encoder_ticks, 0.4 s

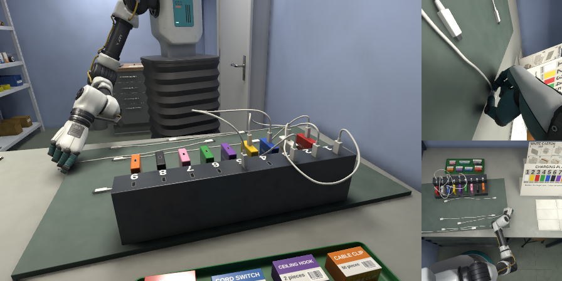R joints -7 31 90 -10 -53 15, 393 -526 5, -10 -52 -85, 98 -18 -1, 1, tips 18 35 105, 18 58 108, 7 44 65, -9 41 57, -21 40 52. Torso joints 437. Base. Camera 1139 -422 347, -83 41 -39, 45 89 -2
1967,2402,3070,1940,1443,2223,1,18,35,105,18,58,108,7,44,65,-9,41,57,-21,40,52,437,0,0,2048

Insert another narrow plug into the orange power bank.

1963,2414,3092,1951,1424,2222,0,19,41,102,20,51,104,7,45,63,-10,41,56,-21,41,52,437,0,0,2048
